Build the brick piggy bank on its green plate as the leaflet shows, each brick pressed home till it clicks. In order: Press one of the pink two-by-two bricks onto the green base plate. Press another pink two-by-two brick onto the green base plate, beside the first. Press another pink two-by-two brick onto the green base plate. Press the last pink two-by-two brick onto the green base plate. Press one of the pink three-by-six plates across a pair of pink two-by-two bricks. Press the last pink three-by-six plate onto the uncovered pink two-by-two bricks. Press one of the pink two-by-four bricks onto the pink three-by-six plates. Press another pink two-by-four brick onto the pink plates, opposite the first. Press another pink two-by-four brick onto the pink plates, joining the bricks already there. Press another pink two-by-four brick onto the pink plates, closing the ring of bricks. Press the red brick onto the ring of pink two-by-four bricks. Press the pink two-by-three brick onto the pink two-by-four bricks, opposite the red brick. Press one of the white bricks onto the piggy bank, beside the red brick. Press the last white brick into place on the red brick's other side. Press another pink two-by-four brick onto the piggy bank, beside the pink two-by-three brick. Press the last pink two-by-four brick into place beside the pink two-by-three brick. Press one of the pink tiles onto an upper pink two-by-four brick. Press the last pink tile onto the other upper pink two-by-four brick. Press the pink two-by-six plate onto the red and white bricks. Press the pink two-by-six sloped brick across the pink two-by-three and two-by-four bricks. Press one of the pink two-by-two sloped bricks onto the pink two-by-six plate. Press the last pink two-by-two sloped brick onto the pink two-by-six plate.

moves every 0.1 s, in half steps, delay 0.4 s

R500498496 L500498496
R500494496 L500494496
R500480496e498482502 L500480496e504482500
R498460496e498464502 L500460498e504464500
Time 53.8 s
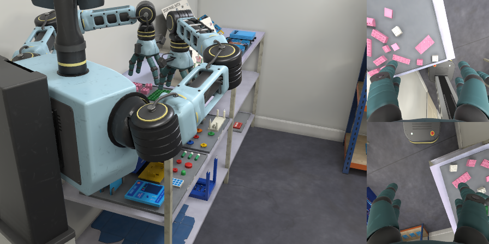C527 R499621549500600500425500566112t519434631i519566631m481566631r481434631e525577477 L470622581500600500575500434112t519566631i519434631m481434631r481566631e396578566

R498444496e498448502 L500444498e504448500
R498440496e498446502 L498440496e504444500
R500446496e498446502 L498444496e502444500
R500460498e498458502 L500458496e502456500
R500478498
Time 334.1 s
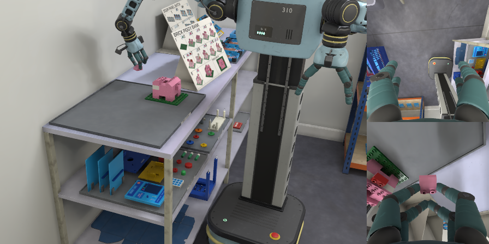C527 R456649694531593519450499587025t518480630i519521631m481505626r481495626e479539661 L598602500500600500410500543112t519566631i519434631m481434631r481566631e666558534

R568502455500564498500
R542504473500540498500
R520508487498520498500
R508510497
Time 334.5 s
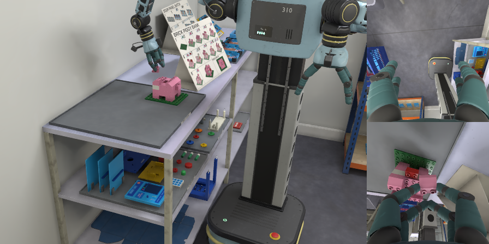C527 R477647680536593494517500599025t518480630i519521631m481505626r481495626e485530659 L598602500500600500410500543112t519566631i519434631m481434631r481566631e666558534

R504510499
R502508502
hold
hold
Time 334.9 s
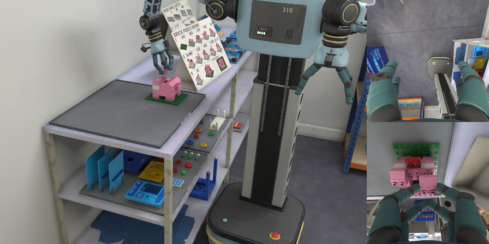C527 R484648675534593485540500592025t518480630i519521631m481505626r481495626e487527660 L598602500500600500410500543112t519566631i519434631m481434631r481566631e666558534

hold
hold
hold
hold
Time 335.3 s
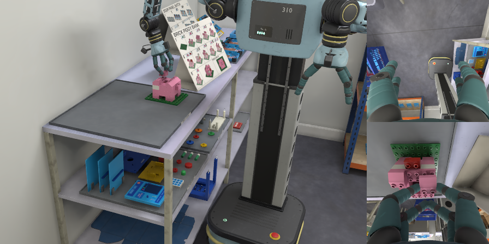C527 R484649675535593485540500592025t518480630i519521631m481505626r481495626e486528661 L598602500500600500410500543112t519566631i519434631m481434631r481566631e666558534

hold
R500500500503500493500
R498502500506502489500
R498506500506502489500
R498508500
R500510502
R503510504t501522491
R504508501
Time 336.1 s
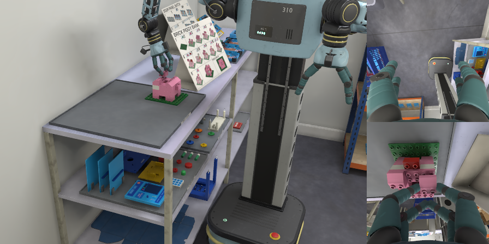C527 R484650674538591486540497591025t518480630i519521631m481505626r481495626e485529660 L598601500500600500410500543112t519566631i519434631m481434631r481566631e666558534

R502508502
R502510500
R502514502
R502518502
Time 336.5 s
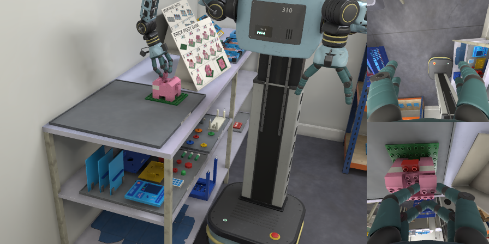C527 R484652675540591487541495591025t519480630i519521631m481505626r481495626e483532659 L598601500500600500410500543112t519566631i519434631m481434631r481566631e666558534

R500522502
R500518502
hold
R500516502
